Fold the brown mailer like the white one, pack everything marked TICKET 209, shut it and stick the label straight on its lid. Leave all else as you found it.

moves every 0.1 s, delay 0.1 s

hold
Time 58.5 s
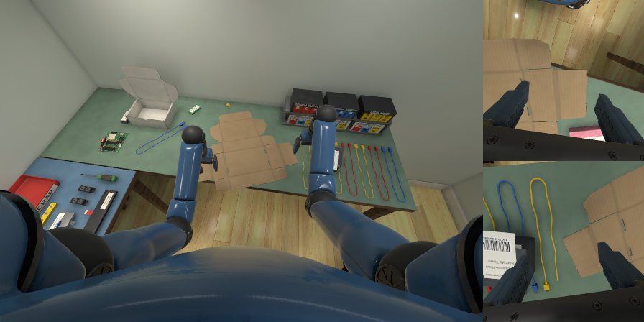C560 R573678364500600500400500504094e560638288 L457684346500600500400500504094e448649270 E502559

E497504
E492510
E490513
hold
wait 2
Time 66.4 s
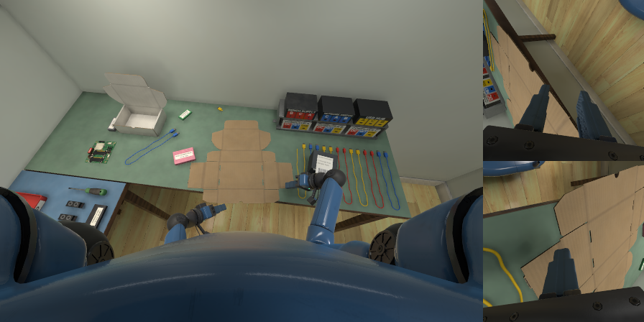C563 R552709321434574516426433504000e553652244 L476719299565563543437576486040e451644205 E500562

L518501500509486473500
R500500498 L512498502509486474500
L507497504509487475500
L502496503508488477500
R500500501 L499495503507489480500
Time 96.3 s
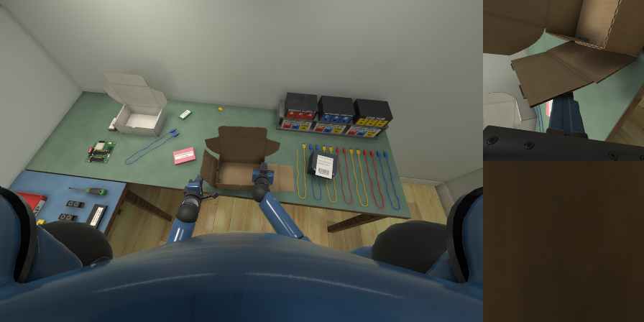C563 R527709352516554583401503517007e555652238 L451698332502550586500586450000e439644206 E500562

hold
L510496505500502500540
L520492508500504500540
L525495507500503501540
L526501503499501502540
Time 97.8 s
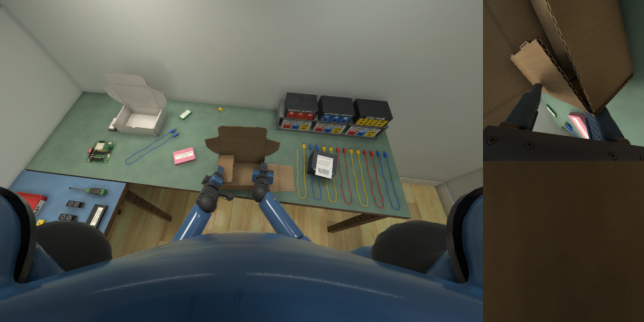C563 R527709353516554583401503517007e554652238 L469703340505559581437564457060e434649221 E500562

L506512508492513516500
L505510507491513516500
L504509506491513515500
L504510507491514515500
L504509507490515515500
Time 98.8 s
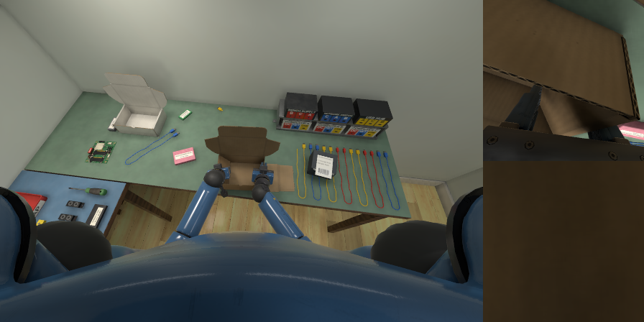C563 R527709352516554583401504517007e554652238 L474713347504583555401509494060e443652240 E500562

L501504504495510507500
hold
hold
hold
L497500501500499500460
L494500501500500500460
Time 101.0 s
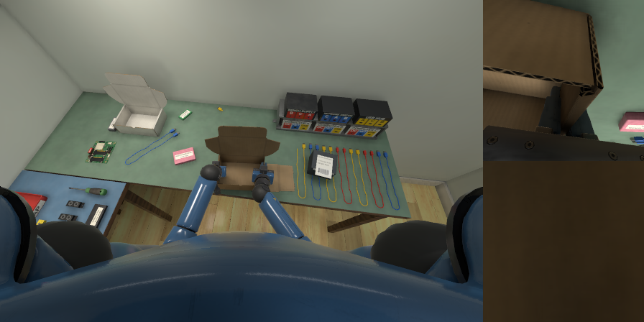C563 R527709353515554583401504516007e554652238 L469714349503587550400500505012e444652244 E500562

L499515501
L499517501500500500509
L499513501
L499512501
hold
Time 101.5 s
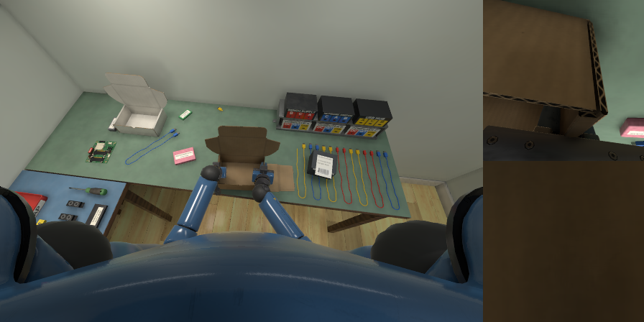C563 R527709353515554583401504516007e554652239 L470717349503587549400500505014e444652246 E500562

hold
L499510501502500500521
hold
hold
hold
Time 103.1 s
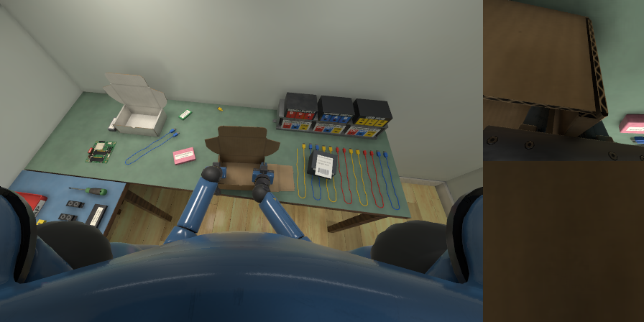C563 R527709353515554583401504516007e554652238 L469716349502586552400499505035e444652244 E500562

hold
R501505501500500498540 L500504501501500500465
R501505501500500498540
R501505501500500499540
R501505500500500499540
R501505500500500498540
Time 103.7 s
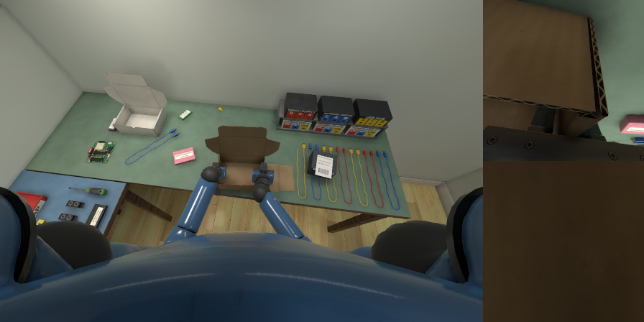C563 R527709353515554583401504516012e554652238 L470716349503585552400500506017e444652244 E500562

R501504500501501499531
hold
R501504500
hold
hold
R501502499498498501500
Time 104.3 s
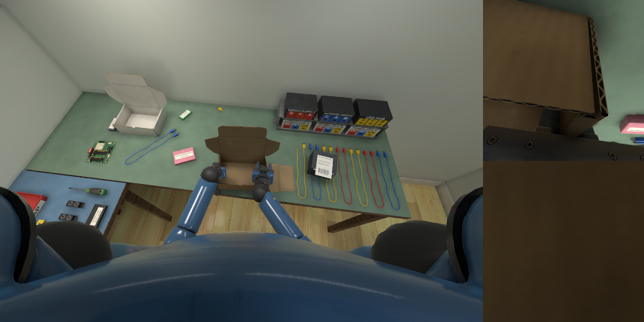C563 R527709353516554583401505516050e554652238 L470716349503585552400500505013e444652244 E500562

R501498498492493504500
R497496497485492506500
R489500494478495505500
R478505493475495502500
R470505495477493501500
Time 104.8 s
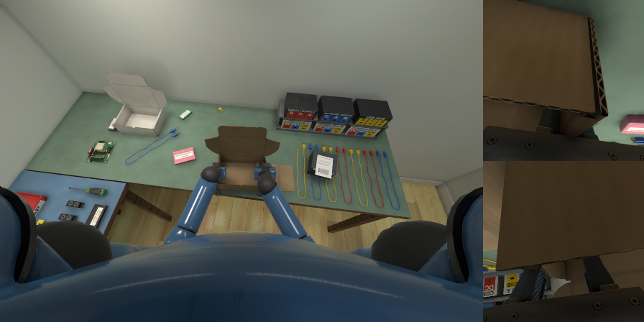C563 R525709351505572569400500506050e553652238 L469716349503585552400500505013e444652244 E500562

R467504502483491500500
R469503513489489500500
R477501517494490500500
R489500510
R501494498500500500500 L500504501
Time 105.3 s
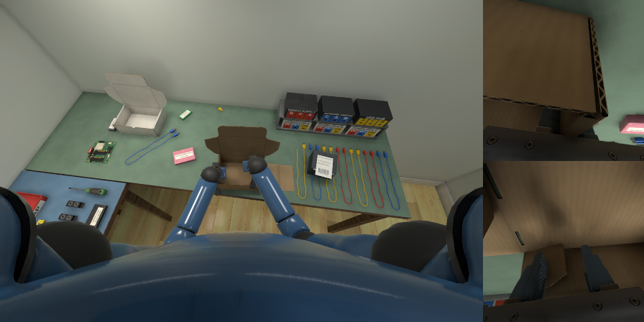C563 R510710353495588547401500489050e546651254 L470716349502585552400500505013e444652243 E500562

R511481486502504500500
R519472478503506500500 L500504501501500500500
R522467477502505500500
R518472483501504500500
R509486492
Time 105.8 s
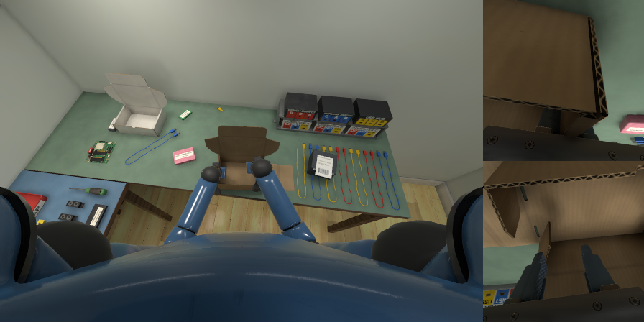C563 R516699346498587549400500495050e551652245 L469716349502585552400500505013e444652244 E500562

hold
hold
hold
hold
hold
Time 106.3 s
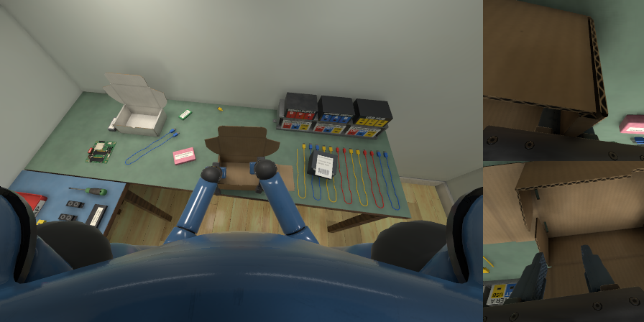C563 R518695343499587550400500497050e552652242 L470716349502585552400500505013e444652243 E500562

R506501494500511509460
R513502487500521517460
R516502484500524519460
R515502484500525519500
R515502485500525519460
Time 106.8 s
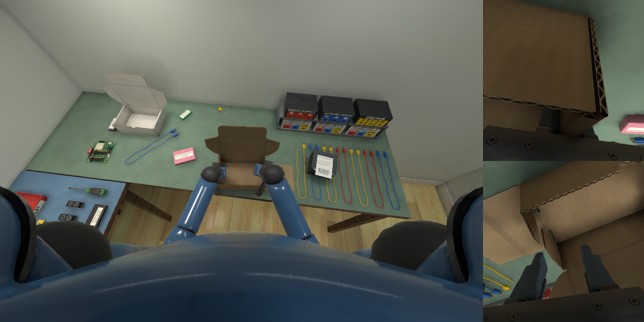C563 R523696339494586551404480522048e555651234 L469716349502585552400500505013e444652244 E500562

R515502485501524519467
R515502485500524519500
R515502485500524519500
R515502485500525519500
R515502485500525519500
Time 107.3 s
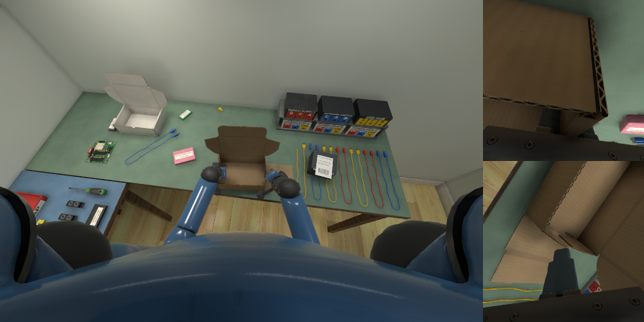C563 R531697330487582556438450560000e557649219 L469716349502585552400500505013e444652244 E500562

R516502485500524519500
R516501486500524519500 L500504501501500499500
R516501486500525519500 L500504501501500497500
R516504486501524518500 L500504501501500494500
R517514486504522512500 L500504501500500493500
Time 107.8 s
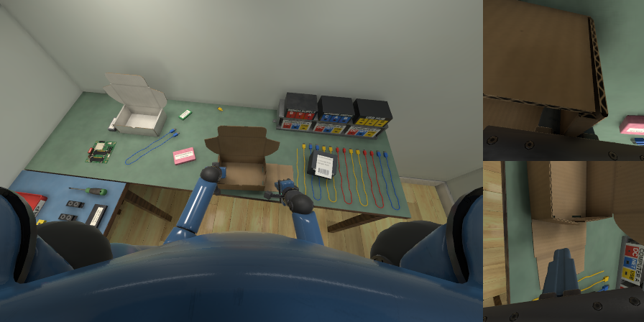C563 R540697321486577562494436577000e555644205 L469716349504585552400501505013e444652244 E500562

R517524487507519505500 L500504501500500493500
R513529492508510496500 L501503501500500493500
R508531498508502488500 L501503501501500493500
R505528501507498486500 L501503501500500492500
R503522501506498488500 L501503501501499492500
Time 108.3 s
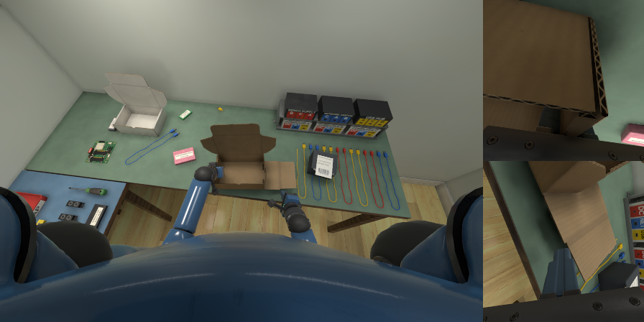C563 R548710315501568574515427567000e559640199 L469716349515585551401514506013e444652242 E500562

R501512500503499493500
R500503500
L501503500501500499500
hold
hold
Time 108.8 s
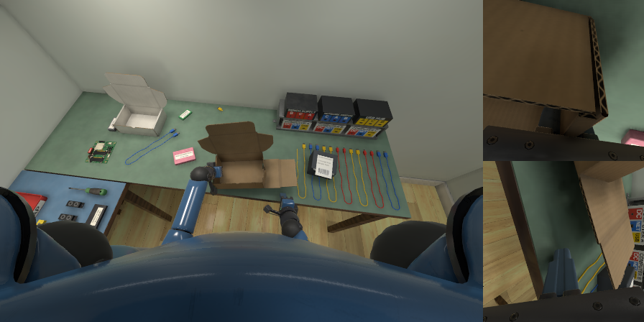C563 R548716315506563577505422563000e563641201 L469716349520584551402520505013e444652242 E500562

R502501512502500500500
R504501524504500500500
R505500529504500500500
R504498527504500500500 L501503500501499500500
R502489518503500500500 L501503500501499503500
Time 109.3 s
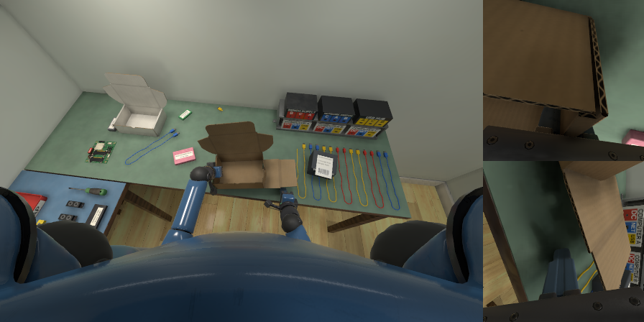C563 R550716323506560580505420559000e558644206 L469716349520584551402520506013e444652242 E500562

R500479507503500500500 L501504500501500506500
R497473500504500500500 L501504500501500508500
R493471498505500500500 L501504500501500510500
R489472498505500499500 L500505500501500511500
R486476498504500500500 L500505500501501511500
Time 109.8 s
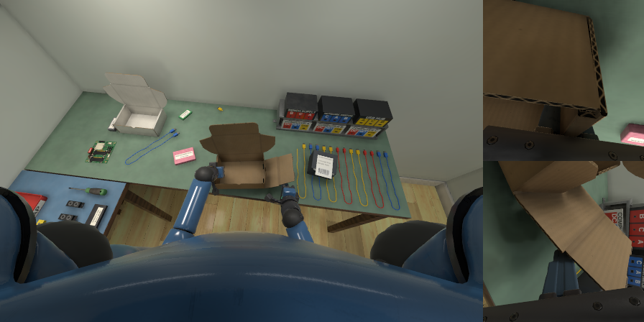C563 R549705327507553584505415553000e559644205 L470716349511585552401510505013e444652243 E500562

R491486499 L500504500501501507500
R497495501501500500500
hold
hold
hold
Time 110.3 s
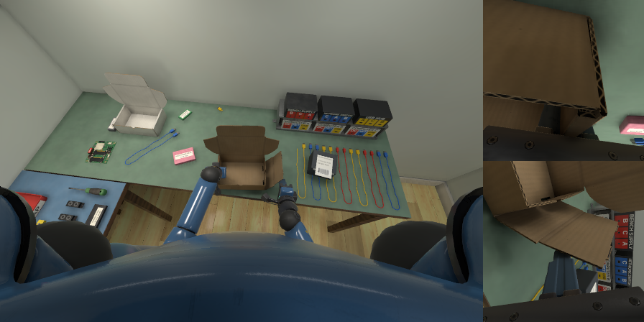C563 R545698327507550586505413550000e564642204 L470716349503585552400501504013e444652243 E500562

hold
R499501501
hold
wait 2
R491496509500498500540
R483492515500496499540
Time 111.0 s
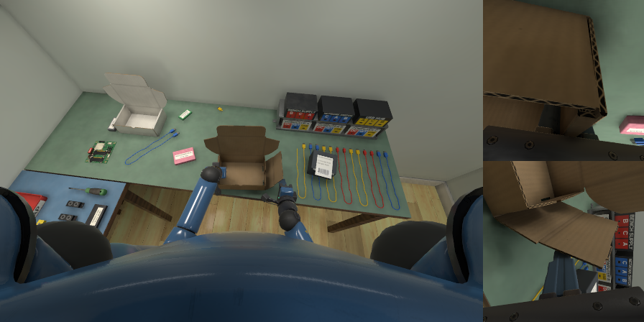C563 R545698327507550586505413550000e564643204 L470716349503585552400501504013e444652244 E500562

R476494513500496499540
R473499506499498499540
R477504503499496494540
R483507504499493489540
R489508505498491485535
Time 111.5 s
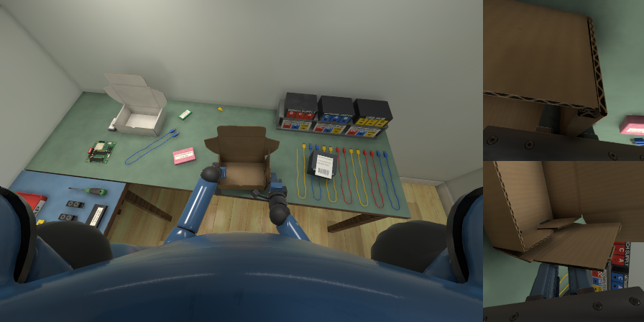C563 R533697331503550586497414550025e567645213 L470716349503585552400501505013e444652243 E500562

R493508506497489482500
R493508507496488481500
R493509508495488482500
R493510509494488482500
R494512509493487482500
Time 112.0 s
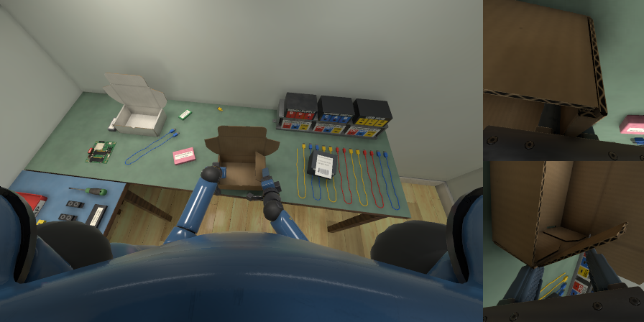C563 R529701335503554584460423550060e565648219 L469716349503585552400500505013e444652244 E500562

R494512509492487483500
R494512509491487483500
R495512509490487484500
R496511508490487485500
R496510507490486485500
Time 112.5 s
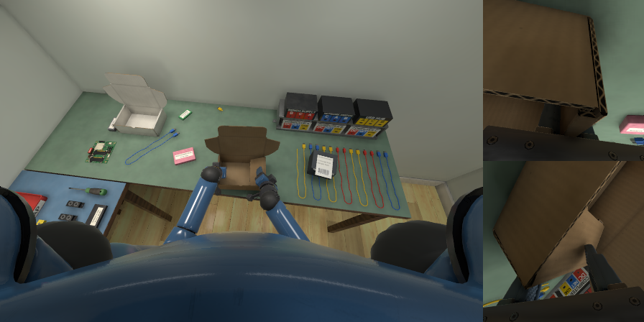C563 R525707340502565576427449546060e560650226 L470716349503585552400500505013e444652244 E500562

R495510507489486485500
R496509508489486486500
R497508508490485487500
R497507507490484487500
R497507507490484488500 L499504501
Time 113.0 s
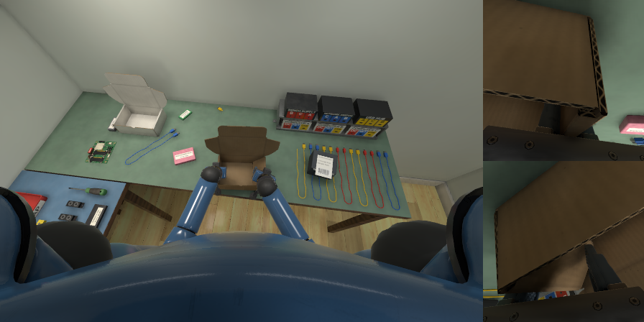C563 R523711344502578563407478529060e555651235 L470716349503586552400500505013e444652243 E500562

R498508507490484488500
R498507506491484489500
R498505504494490494500
hold
hold
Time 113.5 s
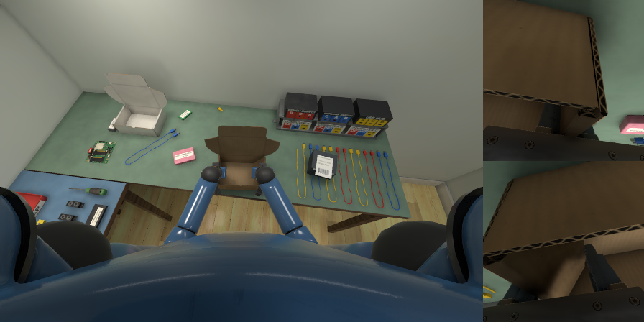C563 R522715346501587550400499504060e551652244 L470716349503585552400500505013e444652243 E500562

hold
R503500501500500499460
R505500501500500499460
R506499501500500500460
R507499501
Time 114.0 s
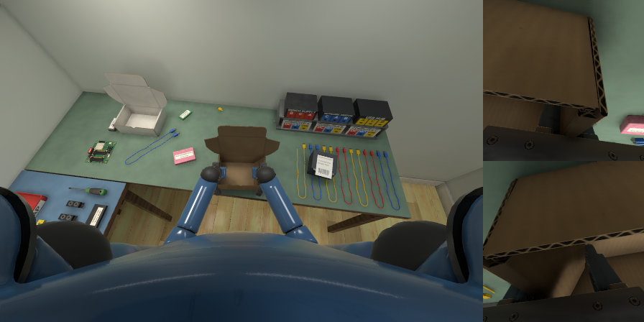C563 R523715346502587550400500504060e551652244 L470716349503585552400501505013e444652244 E500562

R507499501500501500460
R506500500500501500460
R506500500
R506502500500500498500
R504501500
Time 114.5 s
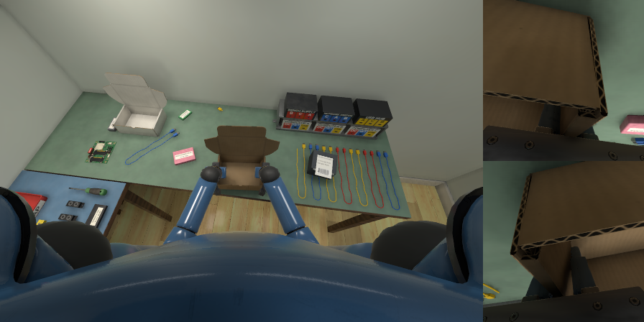C563 R526714347500587550400498504023e551652243 L469716349503585552400500505013e444652244 E500562

hold
hold
hold
hold
R500500501
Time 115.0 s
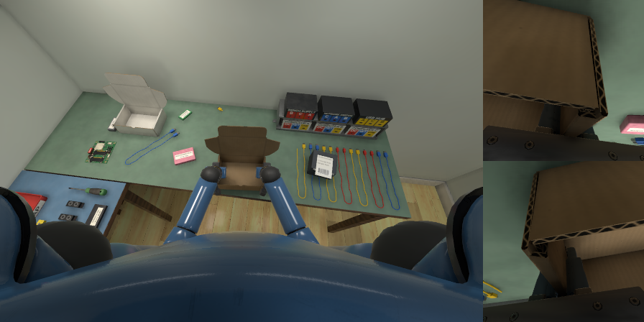C563 R527715346502587550400499504013e551652243 L469716349503585552400500505013e444652244 E500562

hold
hold
R500503501500499500509
R500507500
R500510500
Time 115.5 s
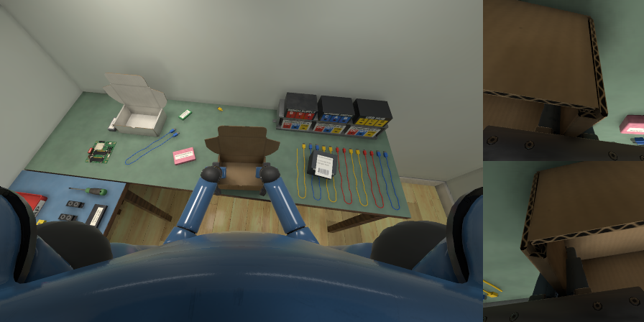C563 R527715347502587550400500504013e551652243 L470716349503585552400500505013e444652244 E500562

R500514500
R500514500500500500509
R500513500
R500512501
hold
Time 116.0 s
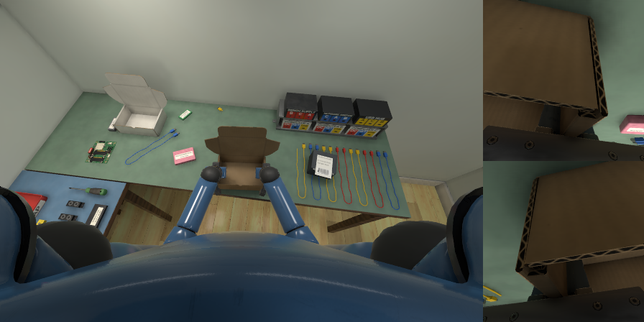C563 R527717347502587549400500504015e551652245 L470716350503585552400500505013e444652245 E500562

hold
R500511501502499500521
hold
hold
hold
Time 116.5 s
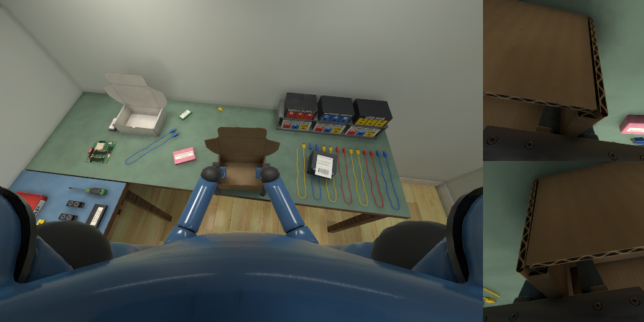C563 R527717347501588548400500504036e551652245 L470716350503585552400500505013e444652245 E500562

R502511502502500499500
R505510502502500494500
R508509502502500489500
R506507502502500492500
R502504502
R498499502503500504500
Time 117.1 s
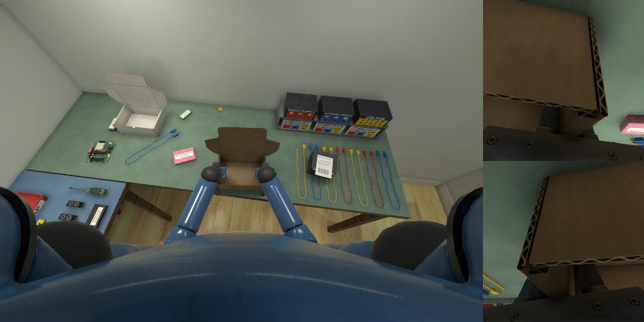C563 R529717347510587548401509503036e551652246 L470716349503585552400500505013e444652244 E500562

R495495502503500509500
R496496502502500507500
R498498501
hold
hold
